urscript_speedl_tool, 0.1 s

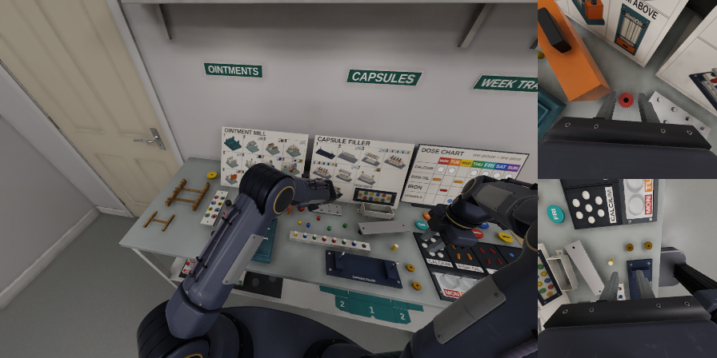R 491 534 274, -1 100 0, -18 0 -98, 31. L 149 658 526, -17 87 47, 94 1 34, 39. Base. Camera 706, 0 69 72, 100 0 0

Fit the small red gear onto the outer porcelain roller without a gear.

speedl(in_tool([0.000, 0.000, 0.000, 0.00, 0.00, 0.00]), a=5) # right
rq_move(184) # right
speedl(in_tool([-0.020, -0.003, 0.035, 0.00, 0.00, 0.00]), a=5) # left
rq_move(164) # left
set_base([0.000, 0.000, 0.00])
